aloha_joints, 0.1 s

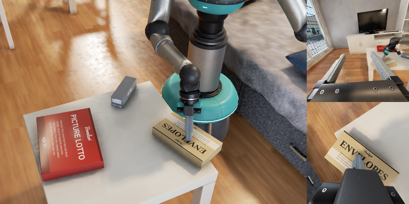R joints 24 4 -45 78 13 -73 37, 438 30 504, 33 15 -93, 13 -99 -11, 0. L joints -9 34 51 82 114 -89 101, 347 415 775, 75 -65 -7, -66 -75 -1, 80. Torso joints 47. Camera 1265 128 1395, -72 -20 -67, -30 95 3
[-0.150, 0.586, 0.889, 1.428, 1.987, -1.556, 1.771, 1.00, 0.427, 0.070, -0.791, 1.353, 0.229, -1.269, 0.652, 0.00, 0.047]

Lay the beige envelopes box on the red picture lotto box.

[-0.150, 0.586, 0.888, 1.429, 1.987, -1.555, 1.771, 1.00, 0.423, 0.073, -0.790, 1.362, 0.238, -1.283, 0.652, 0.02, 0.047]
